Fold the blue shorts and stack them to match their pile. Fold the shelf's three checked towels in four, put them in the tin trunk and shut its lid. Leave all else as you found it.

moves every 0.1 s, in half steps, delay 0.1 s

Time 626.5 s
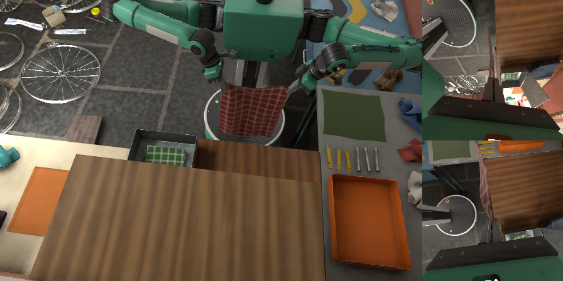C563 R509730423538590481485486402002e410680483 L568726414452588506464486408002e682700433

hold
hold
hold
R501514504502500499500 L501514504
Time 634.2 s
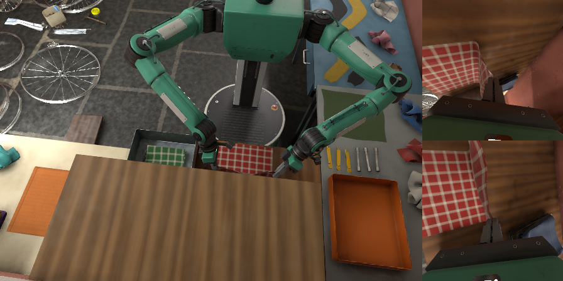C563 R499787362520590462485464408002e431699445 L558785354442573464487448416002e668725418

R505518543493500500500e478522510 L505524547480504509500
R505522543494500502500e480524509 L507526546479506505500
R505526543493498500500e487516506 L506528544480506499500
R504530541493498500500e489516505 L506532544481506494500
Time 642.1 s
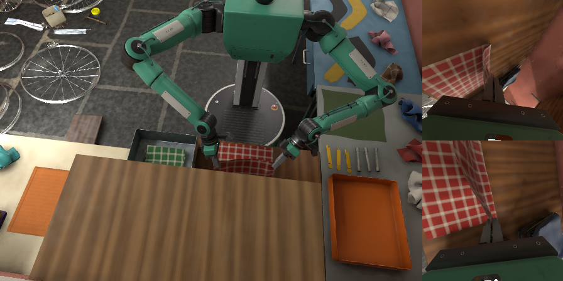C563 R500796371520587455486457411002e425705448 L560795368438563453483430430002e678759433

R505532543 L505534543483506490500
R505534543496500501500 L506534544484508491500
R505532543493500500500 L508532543484508494500
R504532545494498499500 L506532544485508496500
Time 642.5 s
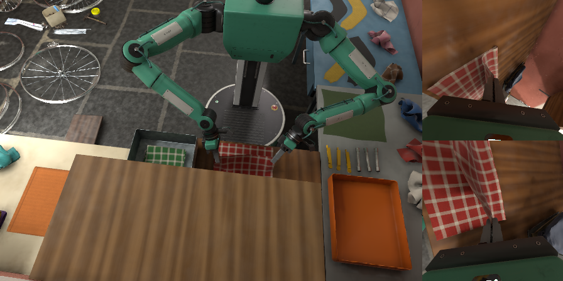C563 R502803380520585452486454412002e422710450 L562802377440561448475424440002e681763438

R506532544493498497500 L504532545485510496500
R506530544492500498500e488538508 L506532544485510496500
R505528543493500500500 L506532544482510498500
R505524540494500502500 L506528544478510500500
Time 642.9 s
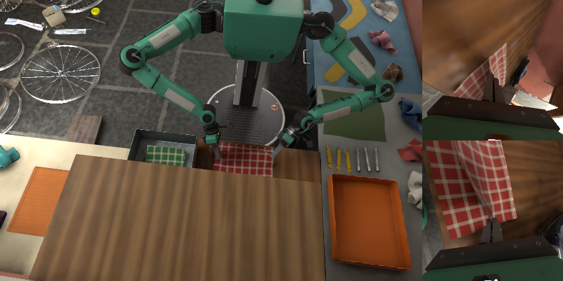C563 R503810389522582448486449415002e418718452 L563809386438556446469418451002e684768445

R505522535496500501500 L507526542477510501500e515524543
R504518531496500501500 L506520537478508500500
R502514525496500501500 L504516527484506501500
R501508516 L502510518487504502500
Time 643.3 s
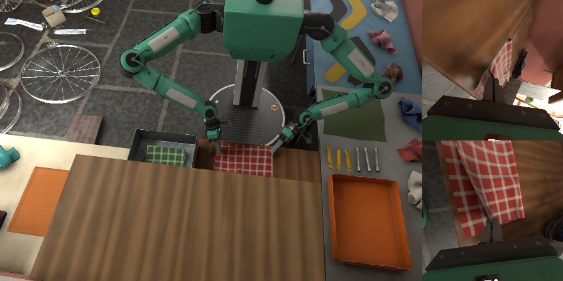C563 R504814396521581445487446417002e416725454 L565814394434547442467412467002e688773455

R501504509 L501506509
hold
hold
hold
hold
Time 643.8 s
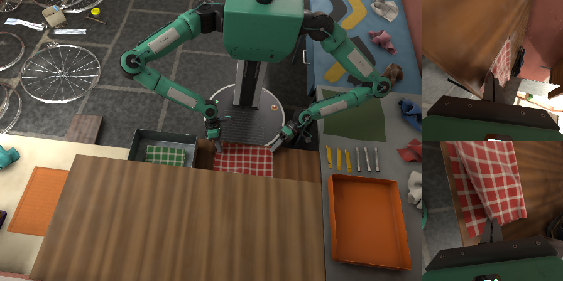C563 R504815398521580444487446417002e416727455 L565815396433544441467410471002e688776458

R501498504
R500500507
R500502510
R501502512 L499500503
R501500512
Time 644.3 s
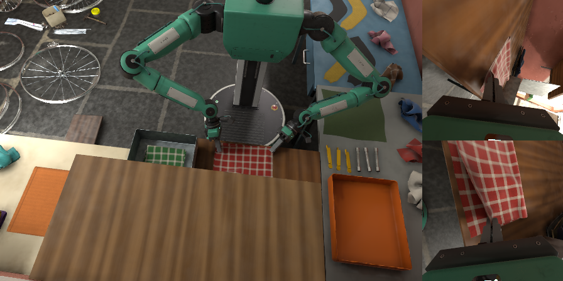C563 R504816399521580444487446417002e416728455 L565815396433544441467410471002e688776458

R500500510e493512507 L499500503
R501500509e494522509
Re496522508
R501500504
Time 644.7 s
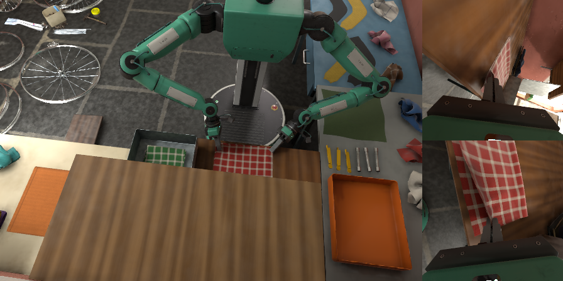C563 R505816401521580444487446417002e414730456 L565816396433544441467410471002e688776459

L501500502
hold
L501498502
R498498501498500501510 L499496503500502500510
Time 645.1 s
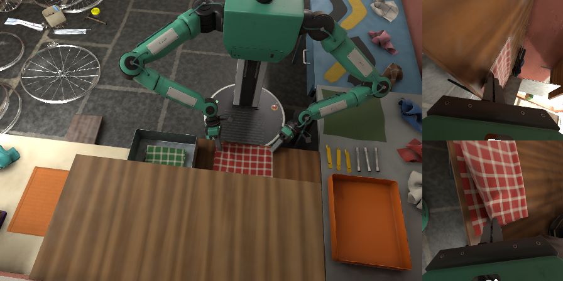C563 R505816401521580444487446417002e414732457 L565816396433544441467410471002e688776459

R499496498498500501507 L498494501500502500507
R499494496 L497492499498500501510
R499492496500500500506 L497492499
R499494496 L497492499
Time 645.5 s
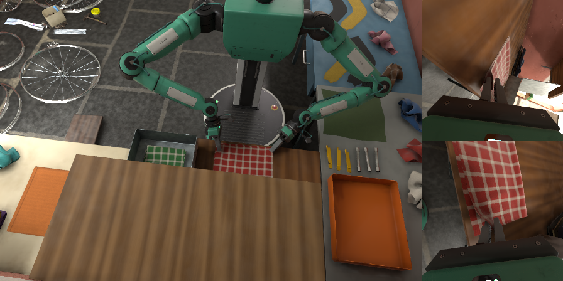C563 R505816400520580444487445417008e414732457 L565815396432544441467410471008e688776458

hold
R498496501 L499496503
R497486509 L506498508
R494472519500500500503 L512498514
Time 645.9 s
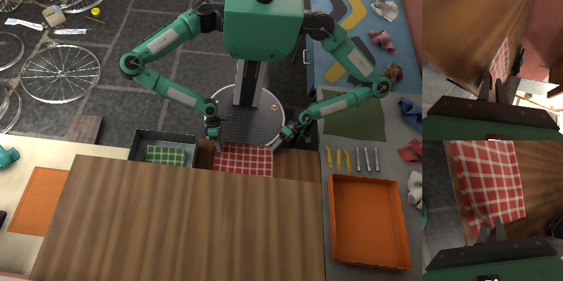C563 R504815399521580444487446417014e414731457 L564814395432543441467410471014e688776458

R492458527500498500500 L519498521500500500503
R495448528501494502505 L525496526
R507450514505484507500e505446497 L527496530
R522456497505474511504e525432476 L527498530498502501506
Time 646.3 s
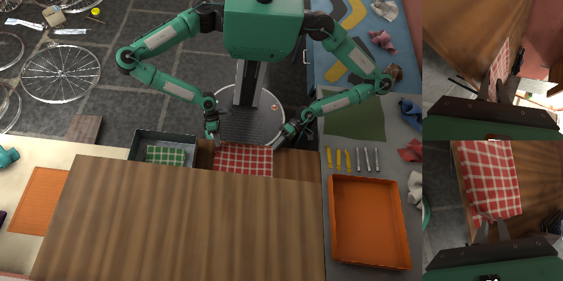C563 R503807404521581445489446417022e411726461 L568814399432544441467410471017e691774462

R529460485506468513500 L525502529497506502500
R530458484507468514505 L523504530495510503505
R529458485507470514500 L521502534496510505500
R530466484507470514500 L521504534496510505505
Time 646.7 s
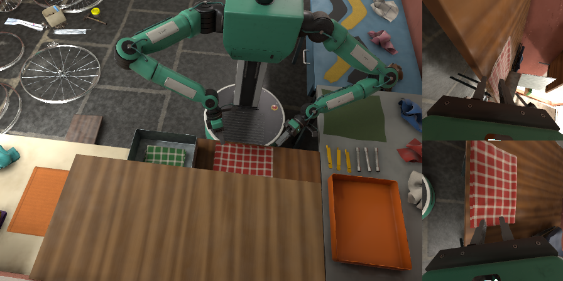C563 R508798402525585454512450414031e416712456 L573814405429541443468409474028e697771469

R536482475506468513500 L517510532496508505500e512498543
R542498466506468513504 L512516528498506504504e505510543
R546504464507470514500 L507520524e499516534
R547506463507470514500 L502520521
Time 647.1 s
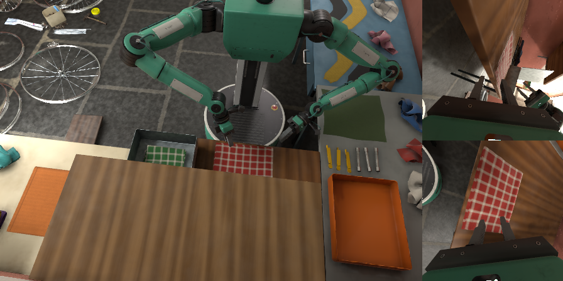C563 R516794396526590464536457418035e427701448 L577817412424538446469407478037e700770478

R546504464506468513500 L500514517
R543506464506468513504 L499510513
R543504464505470514500 L500506507
R545504462505470514500
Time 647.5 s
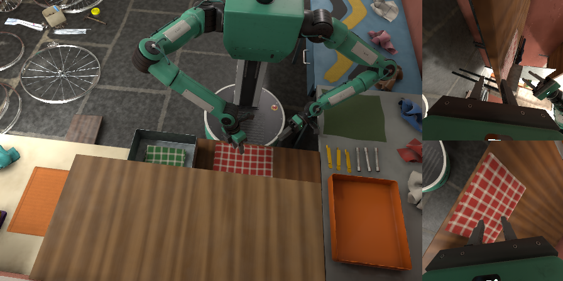C563 R526796388523594475559466426039e440700438 L578820415424537447470407478037e700773482

R543504464506468513500
R543504464506468513504
R543504464506468513500
R543504464506470515500
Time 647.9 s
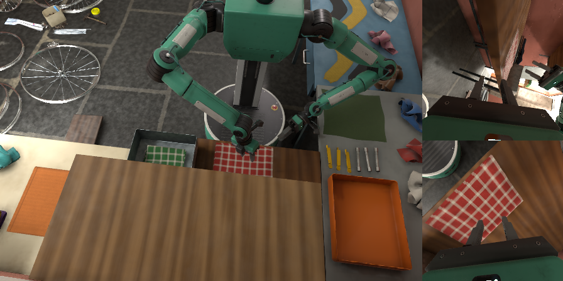C563 R535797379518597484577476441043e453704431 L578821415424537447470407478037e700773483

R543504464505470514500
R543504464506468513504
R540504463506468513500
R540504463505470514500
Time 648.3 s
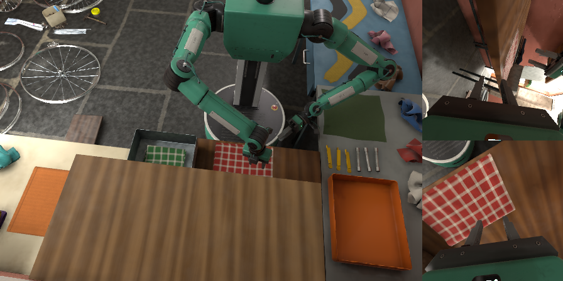C563 R545799371511599493591487460047e468710425 L578821415424537447470407478037e700773483

R538504467503474512500
R531500471504476509503
R521500478503482508500
R514500485502488506500
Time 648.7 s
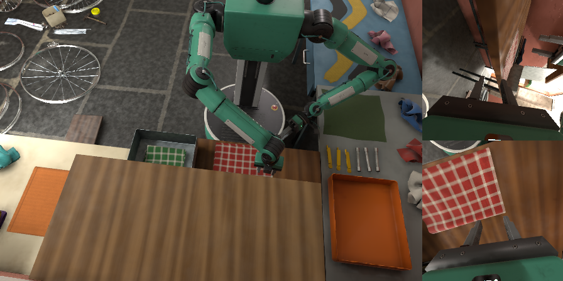C563 R553800363503600499598497479050e484716422 L578821415424537447470407478037e700773483

R508500494499494503500
hold
hold
R497498502500500500500
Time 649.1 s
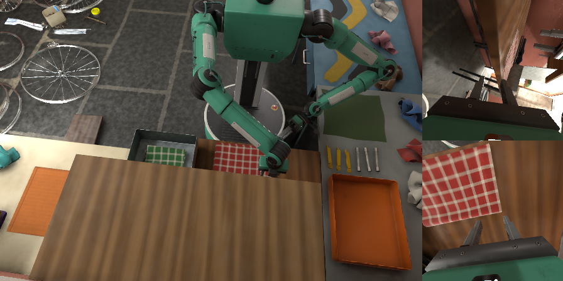C563 R555800360500600500599500485050e490718421 L578821415424537447470407478037e700773483

hold
hold
R498506501
R498518501
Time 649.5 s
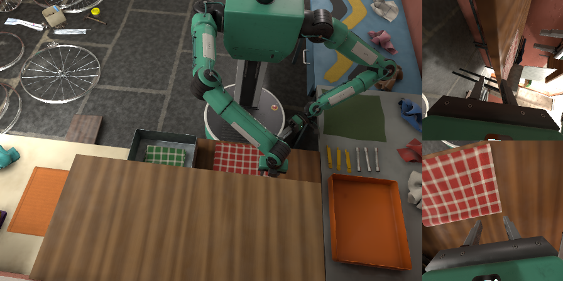C563 R555800360500600500599500485050e490718421 L578821415424537447470407478037e700773483

R500532500e516520499
R499540498
R499544498
R499544498
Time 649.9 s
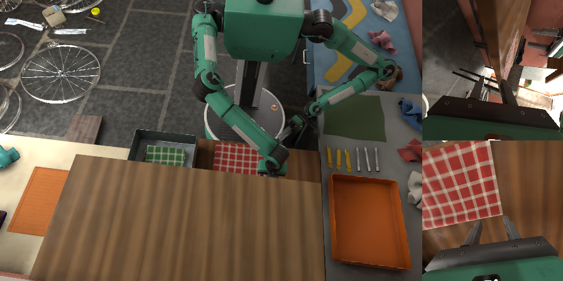C563 R555808360500600500599500485050e492722421 L578821415424537447470407478037e700773483

R500540500
R499534503
R499524503
R498516501
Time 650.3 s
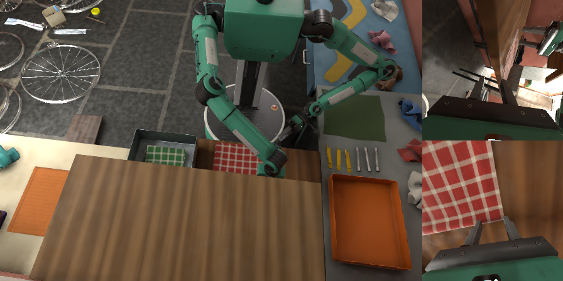C563 R555817359500600500599500485050e494728421 L578821415424537447470407478037e700773483

hold
R497502502
hold
hold
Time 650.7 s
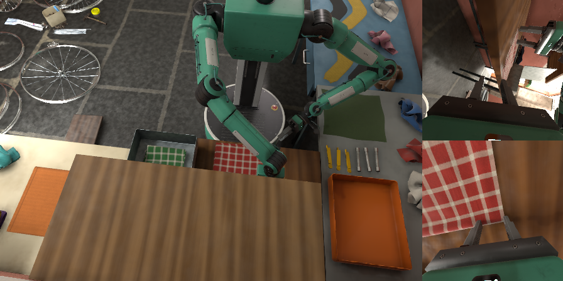C563 R555818359500600500599500485050e494730421 L578821415424537447470407478037e700773483

R499496503
hold
hold
R497496502
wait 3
R499498503
R499502503
